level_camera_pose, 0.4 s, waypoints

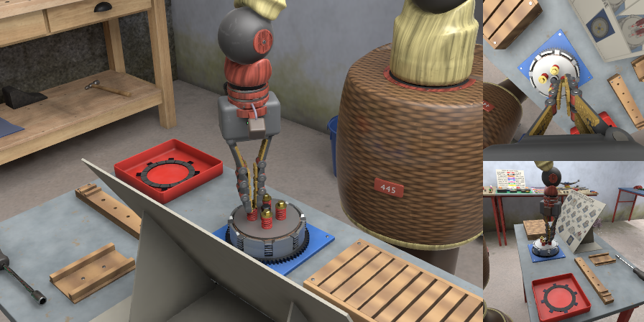R 0 523 814, 1 100 0, -98 1 -18, 6. Camera 620, -2 49 87, 100 3 0
R500631454501600500402501482006

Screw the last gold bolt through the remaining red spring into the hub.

R500631454501600500400501505016
